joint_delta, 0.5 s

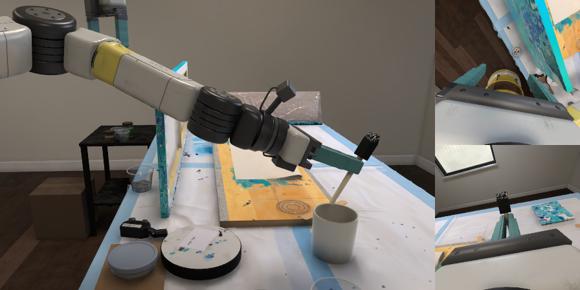R joints -26 84 -80 102 -14 -31 85, 762 -491 179, 70 -61 -36, -65 -76 1, 9. L joints -11 30 0 75 -9 77 13, 652 93 352, 0 0 -100, 0 -100 0, 110. Camera 173 -710 386, 71 65 -28, 68 -74 0

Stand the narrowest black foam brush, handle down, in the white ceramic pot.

R503515504497517497498491
